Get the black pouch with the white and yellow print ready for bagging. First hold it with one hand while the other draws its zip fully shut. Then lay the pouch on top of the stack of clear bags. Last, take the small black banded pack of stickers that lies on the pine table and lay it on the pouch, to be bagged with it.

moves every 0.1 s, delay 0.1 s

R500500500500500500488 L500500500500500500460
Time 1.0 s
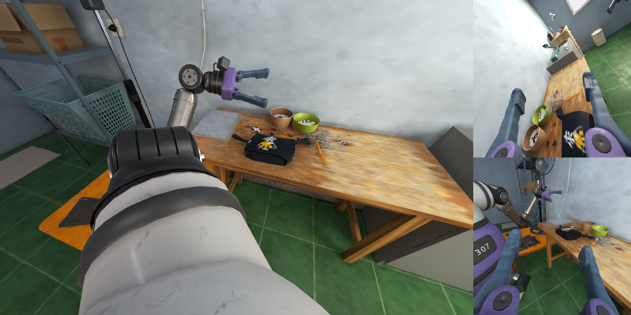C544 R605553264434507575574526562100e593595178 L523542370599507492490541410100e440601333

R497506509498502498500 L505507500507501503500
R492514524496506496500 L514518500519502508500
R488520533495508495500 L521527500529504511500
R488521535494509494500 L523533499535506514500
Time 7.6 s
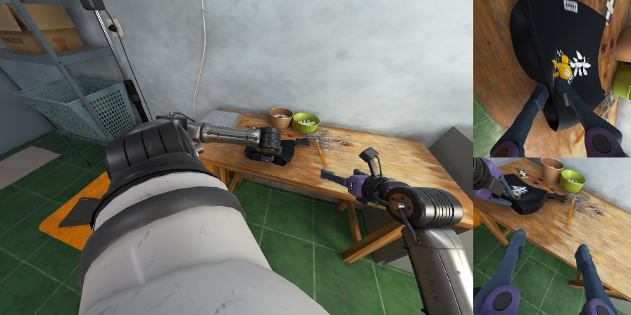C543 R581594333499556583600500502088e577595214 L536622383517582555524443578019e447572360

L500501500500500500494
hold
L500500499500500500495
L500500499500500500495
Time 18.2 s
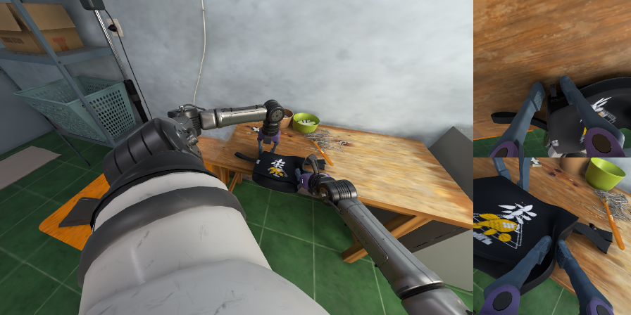C543 R564622359493554584600500508005e574576234 L534625388500600500595500470029e458569365

L500499500
L500498500
hold
hold
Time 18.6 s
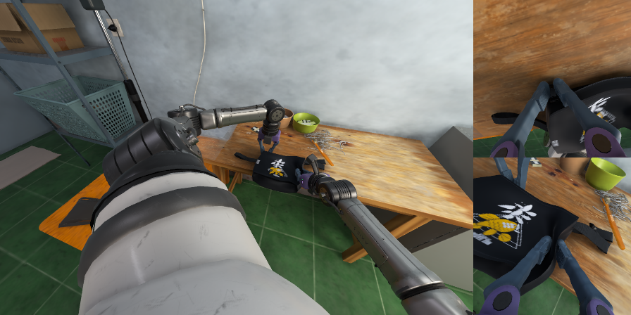C543 R564622359493554584600500508005e574576234 L534625388500600500595500470007e457568365

hold
L506495498
L513492496
R499500500 L520494494499500499500
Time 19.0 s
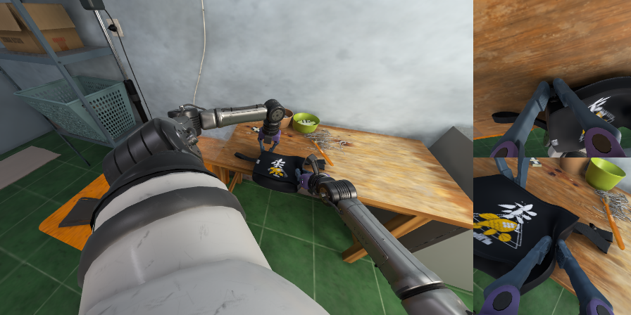C544 R564622359493554584600500508005e574576234 L535624388500600500595500470007e458569365

R497500501 L526497492499501497500
R496501501 L529498490499502496500
R494501500 L530499489499502496500
R494500500 L530500490499502496500
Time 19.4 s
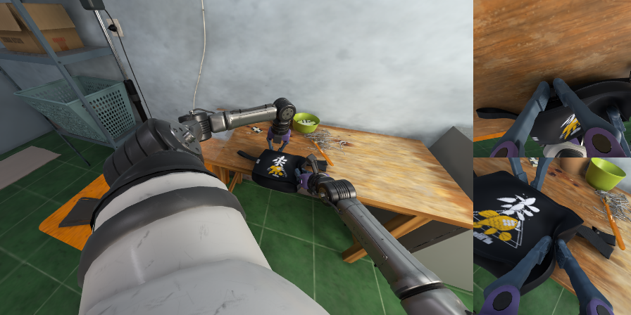C544 R564622359493555584600500508005e574576234 L545622385503600499595497468007e467573364

R495500501 L530500490499502496500
R495501501 L530499490499502496500
R495501501 L530499490500502496500
L530499490499502496500
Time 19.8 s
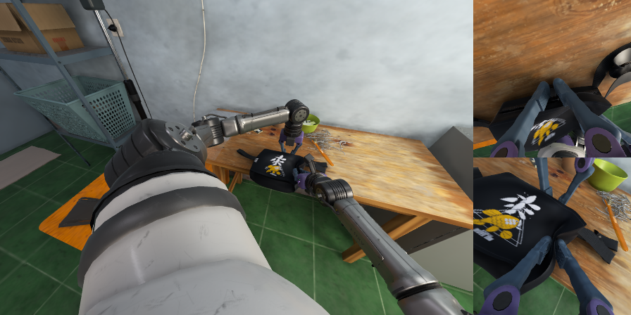C543 R562622359493554584600500508005e573577234 L559622380508600497593491465007e477577363

L529499491499502497500
R499501500 L526500492500501498500
L522500492500501498500
L519500493
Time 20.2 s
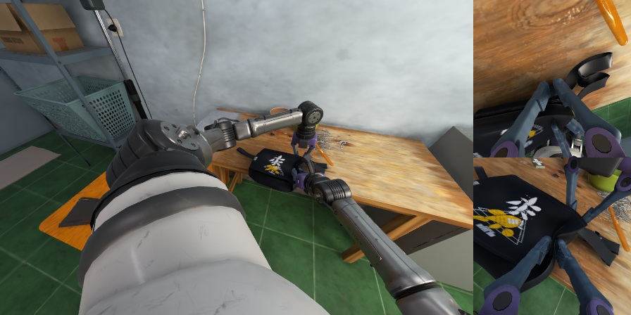C543 R561621359493554584600500508005e573577235 L571622376512599496592487463007e488579360

L516500495
L510500497
hold
L501499501
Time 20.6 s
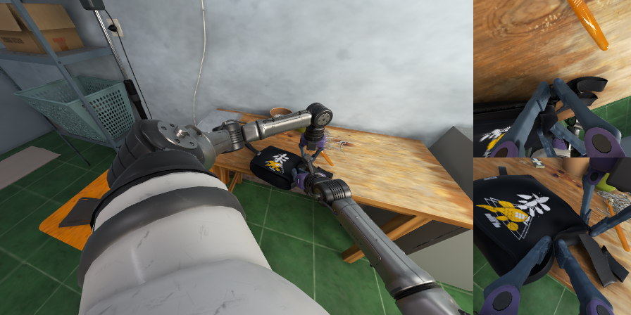C543 R561622359493554584600500508006e573577234 L578622374513599496591487462007e493579359

hold
L501499501
L506499499
L510500497
R499500500500499500490 L508500498
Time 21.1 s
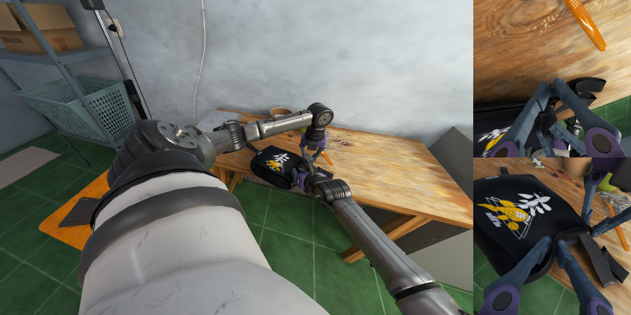C543 R561622359493554584600500508006e573577234 L578621374513599496591486462007e494579358

R498500500
hold
L502499501
R496501500
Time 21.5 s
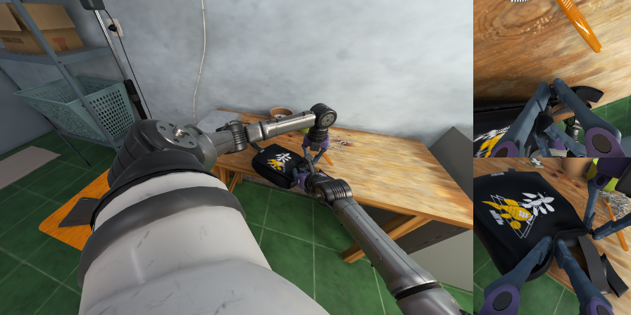C543 R562621359493554584600500508003e573577234 L580622373513599496591487462007e496579358

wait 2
R496501500500499500540 L502499501500499499538
R496501500500499500540
R496500500500499500540
R499500500500500499540
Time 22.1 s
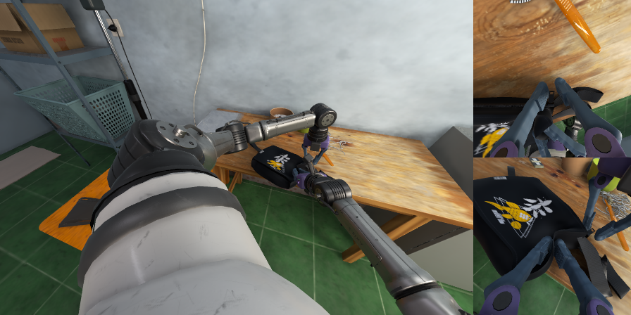C543 R561622359493554584600501508008e573577235 L581621373514599496591486462020e496579358

R500500500500500499532
hold
hold
hold
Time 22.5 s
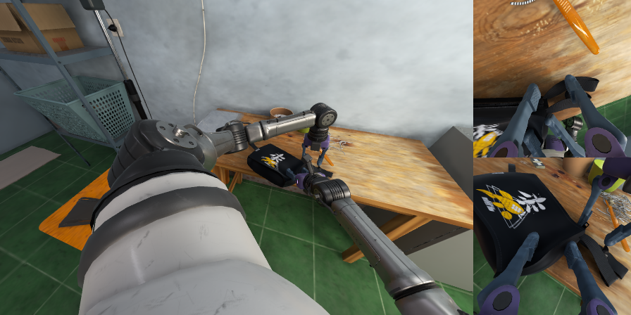C543 R561621359493554584600500508048e573577234 L581621373514599496592486462045e496579358

R501494496 L500491501
R502481490 L500476503
R505472484499500500500 L497467504500498500500
R509472479498500500500 L490469504501494498500
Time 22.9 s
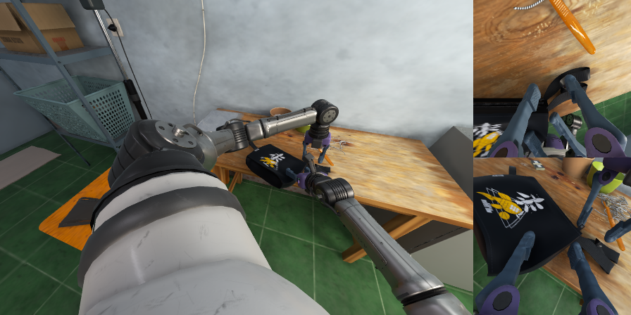C544 R561618357493554584600500508060e576577232 L581617373514599496592486462045e497577359

R515475474496501500500 L481477503501488496500
R521479467493503500500e531486477 L472484503501481494500
R527481462490504500500 L466488503502477492500
R529483460489504500500 L463490503503476491500
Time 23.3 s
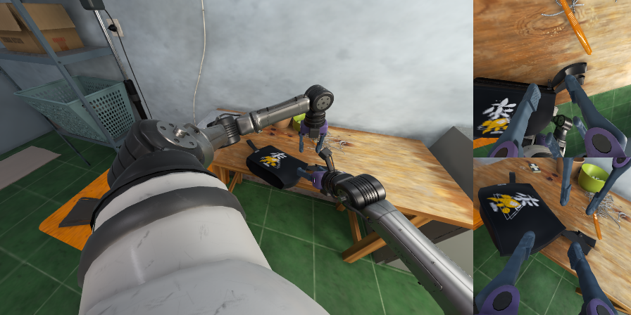C544 R568606345495560580600500506060e589573223 L573605375520598501596481480045e487576362

R530484459489504500500 L464491501502476492500
R531484458489504500500 L467493498502476492500e455495500
R524488468491503500500 L471496494502477492500e459495498
R511494485 L474499489502477492500e465494496
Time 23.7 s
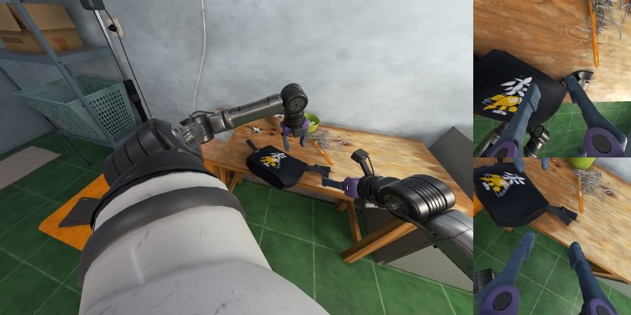C544 R581599327501572570600500499060e601566211 L557601375530594515594468514045e464574363

L477502484502476492500
L480504481502476491500
L481504480502476491500
L481505479502476492500
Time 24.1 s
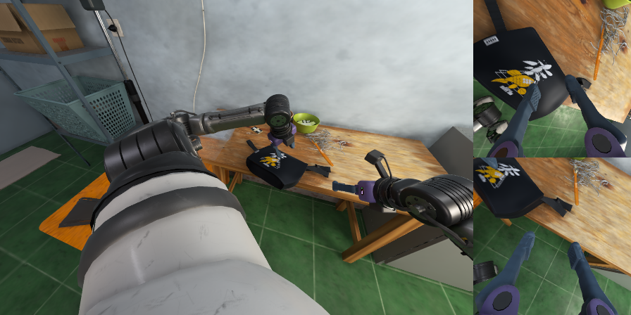C543 R584598323501574567600500498060e603564209 L547602368535589530577454544045e450573361

L481505478502476492500
L480505479502476492500
L485504484501481494500
L493502493
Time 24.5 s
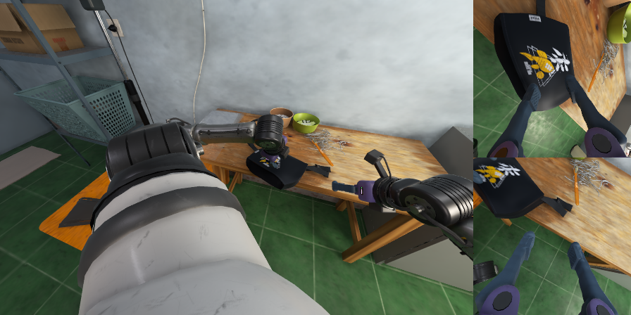C544 R584598323501574567600500498060e603564209 L538604359533583546550444566045e446578357

L499501499500498500500
hold
L500500500
L496506500499504501515
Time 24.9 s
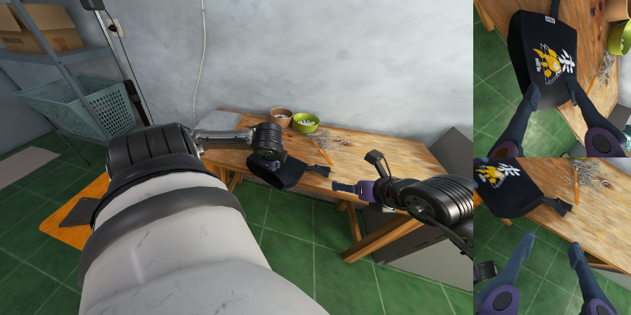C544 R584598323501574567600500498060e603564209 L536604357531582549543442569045e447580356

L490518499498511501500e471483497
L487525497498514501500e465478495
L489525497499512501500
R500500500 L494522499499508501500
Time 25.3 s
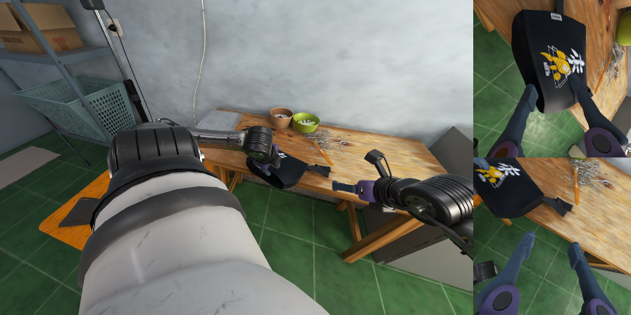C544 R584597323501574567600500498060e603564209 L533611356535583542553445564060e437574355

L498521502
L501516502
L501507500
L500501500
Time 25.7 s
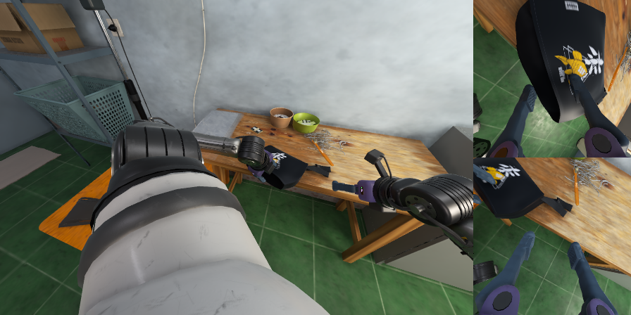C544 R584597323501574567600500498060e603564209 L531620356538584539558446561060e432573352

hold
hold
L501502501500500500460
L501504502500500500460
L501504502500500500460
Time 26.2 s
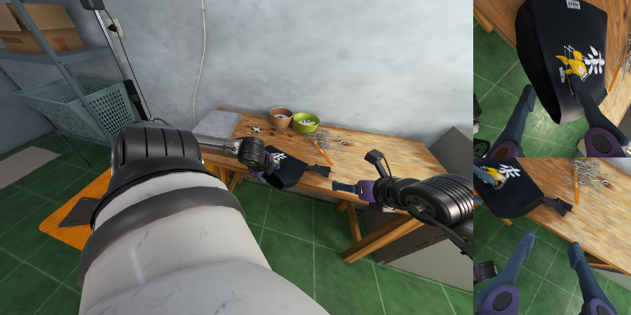C543 R584597323501574567600500498060e603564209 L532620357538584539558446561060e433573352

L501503501500500500460
L501502500500500500490
L501502500500500500495
hold
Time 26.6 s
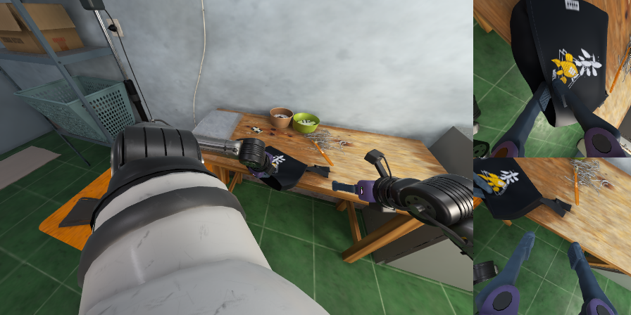C544 R584597323501574567600500498060e603564209 L532622357538584539558446561005e433574352

hold
hold
hold
hold
L499484509502499498500
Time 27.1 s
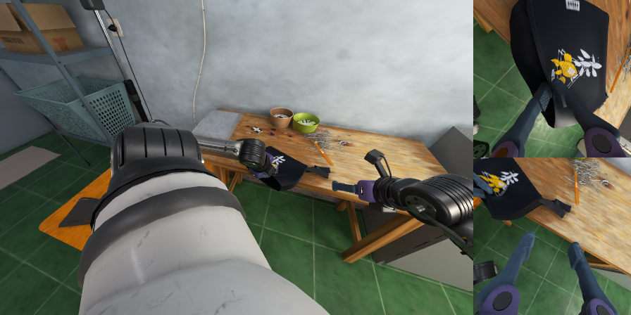C544 R584597323501574567600500498060e603564209 L532622357538584539558446561002e433574352

L499467517505498496500
L499462519505497495500
L499462520506496495500
L498463523506496495500
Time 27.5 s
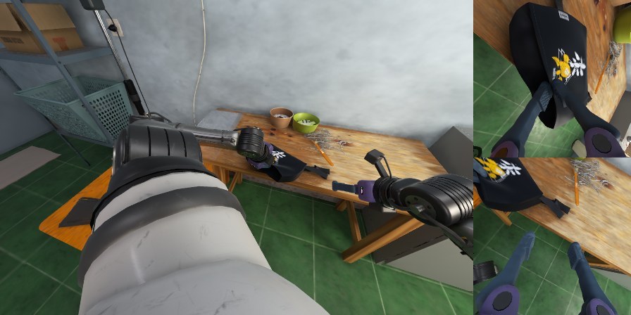C543 R584597323501574567600500498060e603564209 L532610363541580544553440559002e431568354

L496464526506496495500
L492464532507493495500
L489465538508491495500
L488467541509490495500
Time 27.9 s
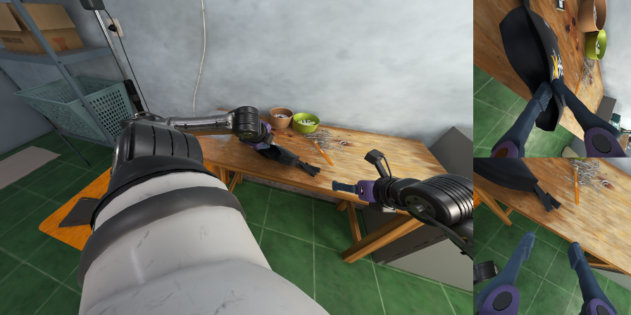C544 R584597323501574567600500498060e603564209 L530596373543573553546432557002e428569351

L486468542509490495500
L483471542508491495500
L478477542507492495500
L472486541505493497500
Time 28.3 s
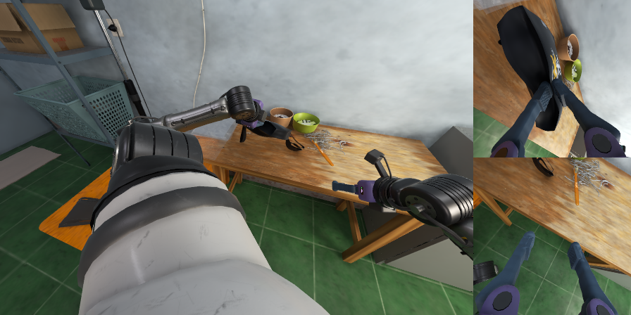C544 R584597323501574567600500498060e603564209 L523580393539562568531421554002e426572348

L467493540503495499500
L465498539502496499500
L463500539502496499500
L463500539502496500500
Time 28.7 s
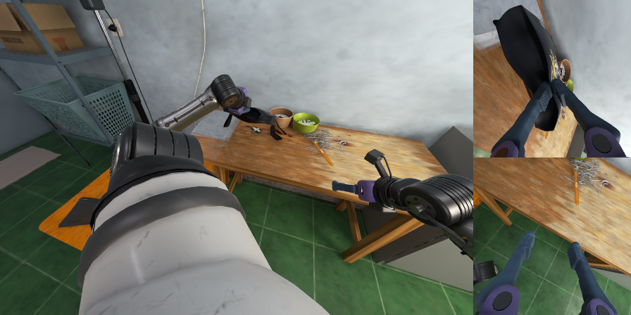C544 R584597323501574567600500498060e603564209 L511576409535558574525418552002e423578342

L463500539502496500500
L463499539502496499500e495498496
L463500539501496499500
L463499539501496499500
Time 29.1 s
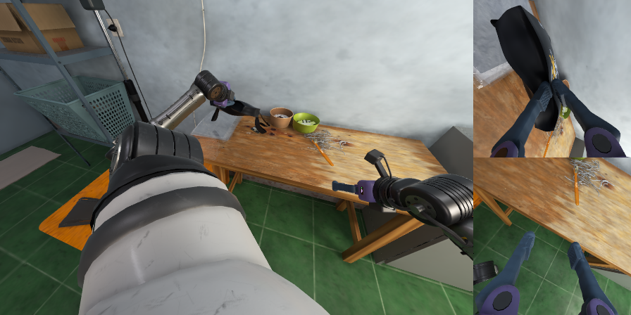C544 R584597323501574567600500498060e603564209 L492576429531555577521417551002e420579338

L463499539502495500500
L463499539502495500500
L466499536502496499500
L479500522
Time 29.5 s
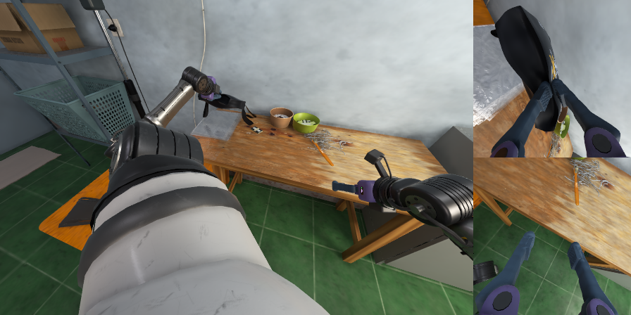C544 R584597323501574567600500498060e603564209 L476576446527554580517416552002e421577340

L493500507
hold
hold
hold
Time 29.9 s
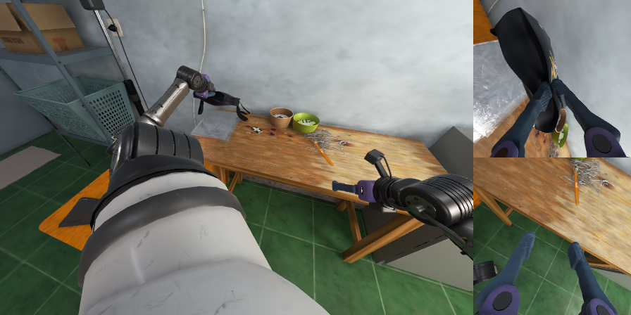C544 R584597323501574567600500498060e603564209 L470576452525553581515415551002e421576341

hold
L501499500
hold
L501500500
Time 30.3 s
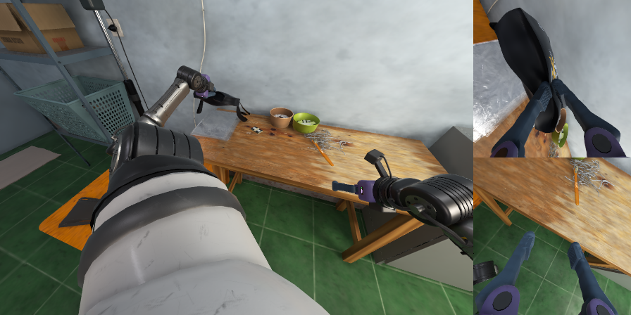C544 R584597323501574567600500498060e603564209 L470576452525553581515415551002e421576341

hold
hold
hold
hold
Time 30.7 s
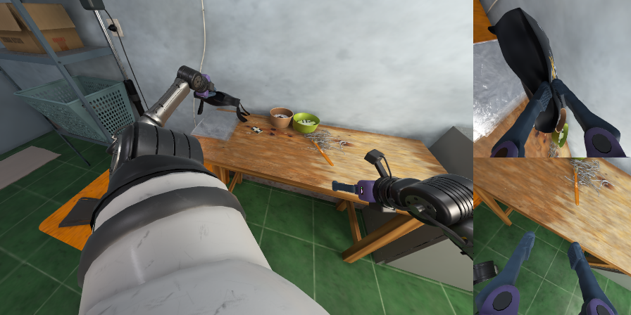C544 R584597323501574567600500498060e603564209 L470576452525553581516415551002e421576342

hold
hold
hold
hold
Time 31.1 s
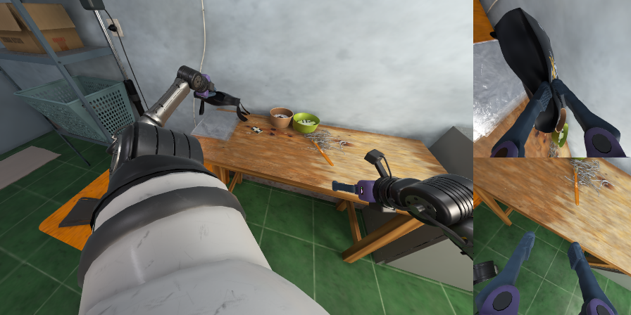C544 R584597323501574567600500498060e603564209 L470576452525553581515415551002e421576342

hold
hold
hold
hold
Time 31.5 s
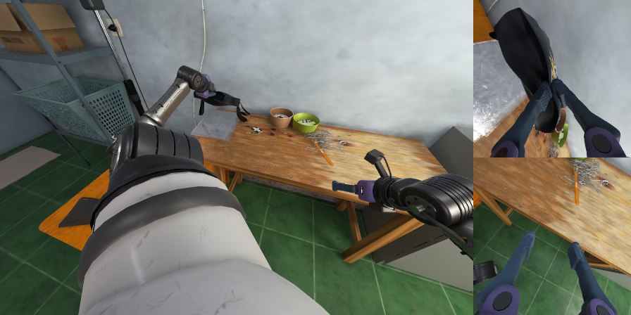C544 R584597323501574567600500498060e603564209 L470576452525553581515415551002e421576342

hold
hold
L500518500
L500536500
